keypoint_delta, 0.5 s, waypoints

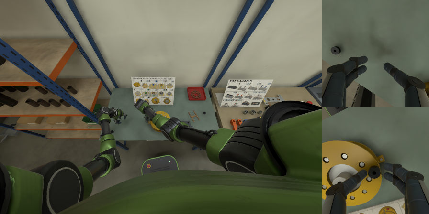R -87 917 393, -2 100 -1, -96 -2 27, 35, tips 0 -26 146, 12 26 147, -12 25 147. L -352 909 383, 0 100 0, 79 0 61, 35, tips 0 26 145, 12 -25 147, -12 -26 147. Base. Head -11 60. Camera 1827, 0 87 50, 100 0 0

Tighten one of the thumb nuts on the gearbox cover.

R499499499475500560536502441t500500500i500500500 L500500500497500498504500503t500500500i500500500m500500500 B500500500
